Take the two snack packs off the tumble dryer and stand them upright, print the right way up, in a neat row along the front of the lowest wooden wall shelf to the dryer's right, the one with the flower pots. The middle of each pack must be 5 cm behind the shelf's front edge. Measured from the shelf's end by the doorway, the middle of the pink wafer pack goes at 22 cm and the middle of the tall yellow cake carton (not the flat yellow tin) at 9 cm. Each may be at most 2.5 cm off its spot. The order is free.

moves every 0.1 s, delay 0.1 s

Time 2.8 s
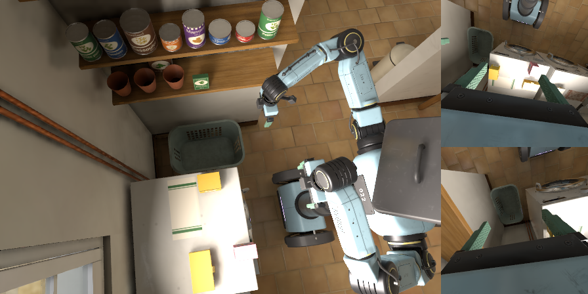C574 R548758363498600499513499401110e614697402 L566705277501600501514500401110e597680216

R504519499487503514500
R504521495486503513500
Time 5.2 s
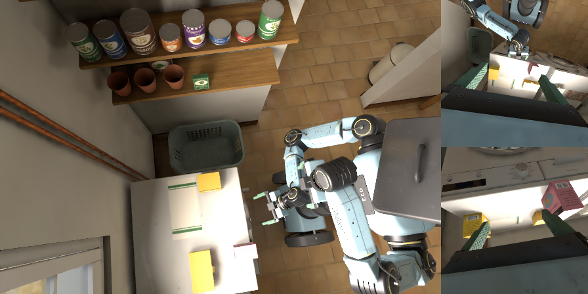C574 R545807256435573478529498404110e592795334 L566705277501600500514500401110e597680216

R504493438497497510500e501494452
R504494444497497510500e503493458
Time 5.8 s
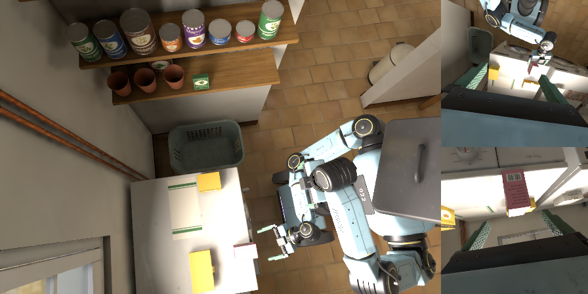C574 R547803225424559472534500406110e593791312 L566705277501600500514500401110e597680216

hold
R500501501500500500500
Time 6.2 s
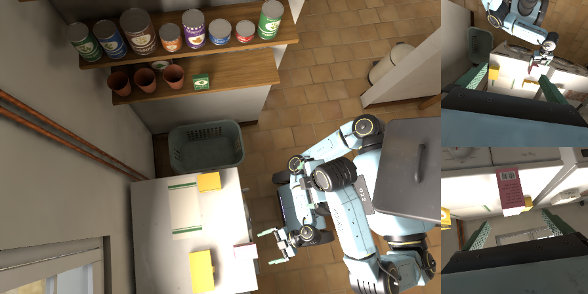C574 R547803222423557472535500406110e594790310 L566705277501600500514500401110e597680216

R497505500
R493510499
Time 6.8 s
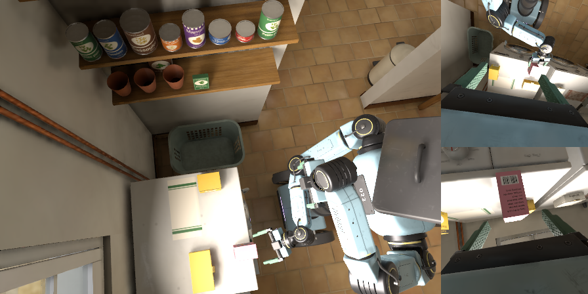C574 R540813221423558473534500406110e594790308 L566705277501600500514500401110e597680216

R471522490e495490488
R476515491e495489487
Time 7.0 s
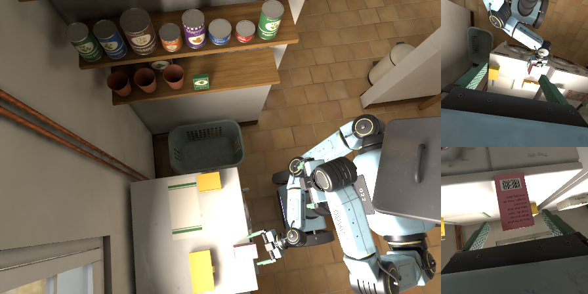C574 R533819219423558473534501406110e593788306 L566705277501600500514500401110e597680216

R482509493e497491489
R487506495
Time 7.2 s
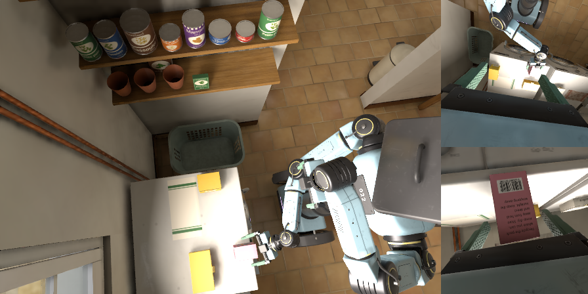C574 R529821217423557473534501406110e593787304 L566705277501600500514500401110e597680216

R493503497
hold
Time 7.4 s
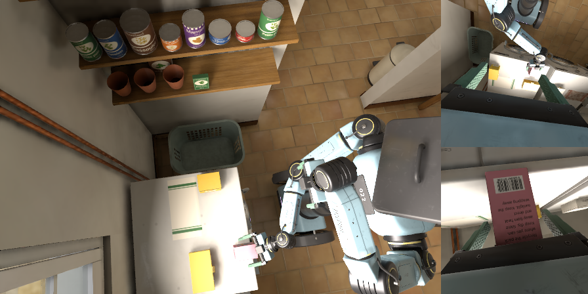C574 R526823216423557473534500406110e592785302 L566705277501600500514500401110e597680216

R500500500
R500500500500500500460
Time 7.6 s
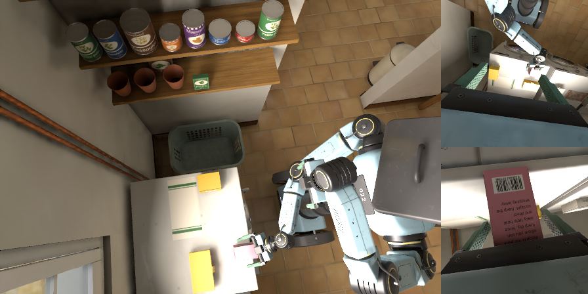C574 R526823216423557472534500406110e592785302 L566705277501600500514500401110e597680216

R500500500500500500460
R500500500500500500460
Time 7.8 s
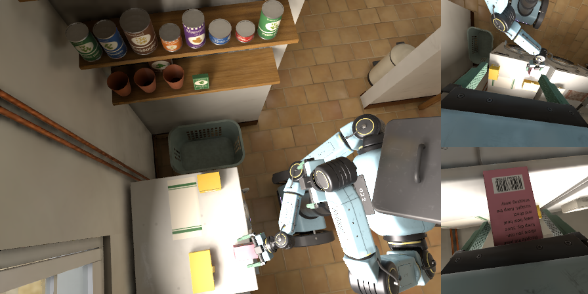C574 R526823216423557472534500406109e592785302 L566705277501600500514500401110e597680216

R500500500500500500460
R500500500500500500469
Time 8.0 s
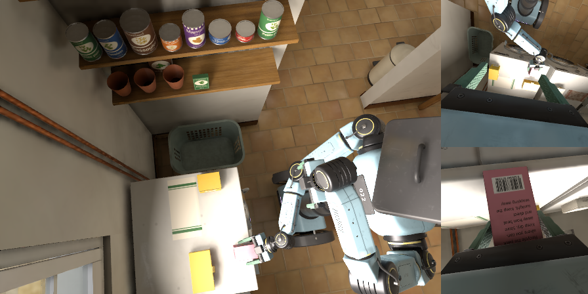C574 R526823216423557472534500406073e592785302 L566705277501600500514500401110e597680216

hold
hold
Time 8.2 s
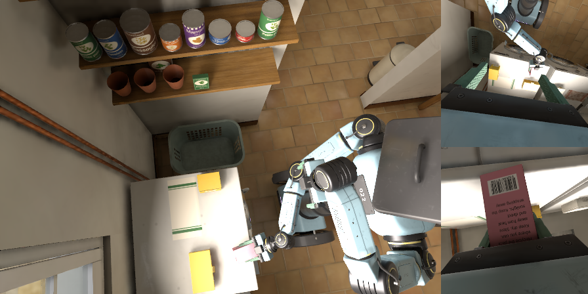C574 R526823216423557472534500406058e592785302 L566705277501600500514500401110e597680216

hold
hold
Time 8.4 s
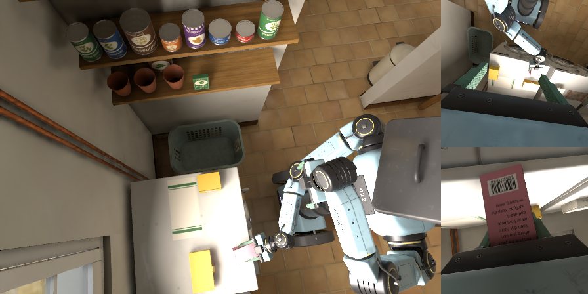C574 R526823216423557472534500406058e592785302 L566705277501600500514500401110e597680216

hold
R503492500
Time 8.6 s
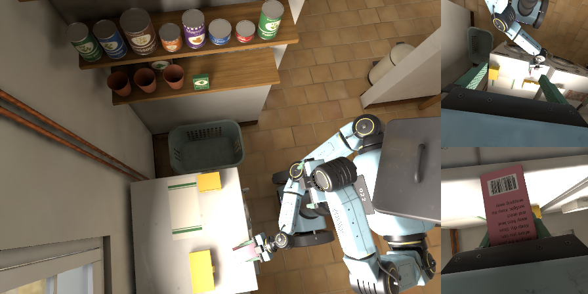C574 R526823216423557472534500406058e592785302 L566705277501600500514500401110e597680216

R506482500
R510467501
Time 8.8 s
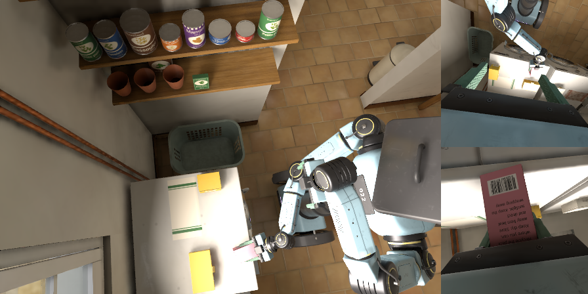C574 R526822216423558472534500406058e592785302 L566705277501600501514500401110e597680216

R513455504
R513451514e489497514
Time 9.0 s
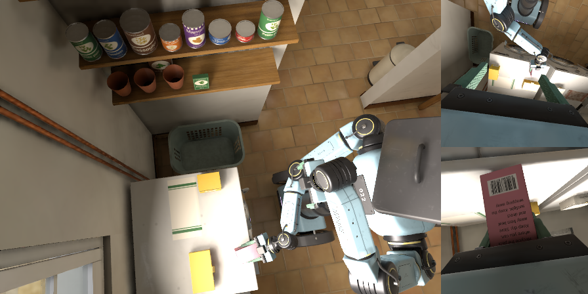C574 R528816216423558472534500406058e592785303 L566705277501600501514500401110e597680216

R508455526500502500500e487498521
R502464539e487501529
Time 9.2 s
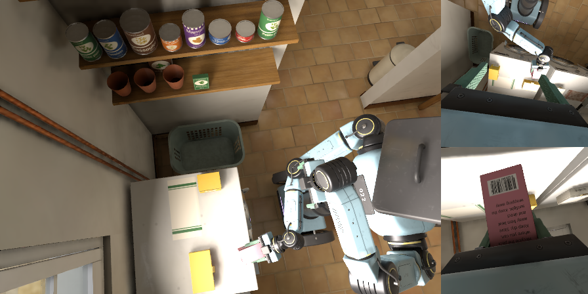C574 R532805219423558472534500406058e589785306 L566705277501600501514500401110e597680216

R498472547500503500500e489504535
R495475551500503501500e491503538
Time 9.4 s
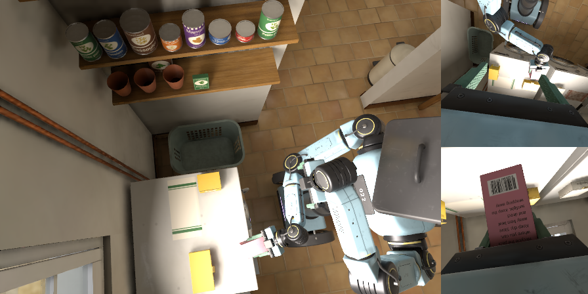C574 R532795229423558474532500405058e586785317 L566705277501600501514501401110e597680216

R494477552500503501500e492501539
R494478552500503500500e493500539
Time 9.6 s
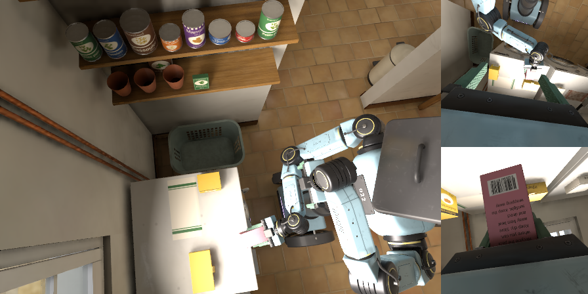C574 R532791238422558475531500405058e585786321 L566705277501600501514500401110e597680216

R495478552500503500500e494499538
R495478552501503500500e496497538
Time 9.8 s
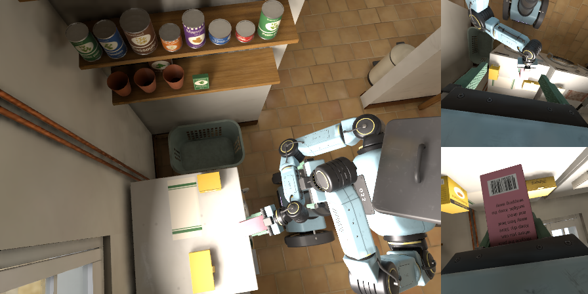C574 R531786249422557476529499404058e583786329 L566705277501600501514500401110e597680216

R494477552501503500500e497494538
R494477552500503500500e498493538
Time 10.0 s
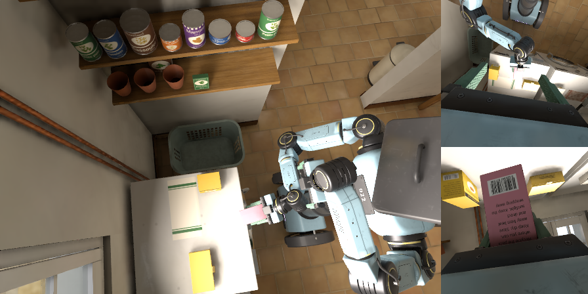C574 R530782260421558478527500404058e582785338 L566705277501600501514500401110e597680216

R494478552500503500500e500492539
R494478552500503500500e502491538
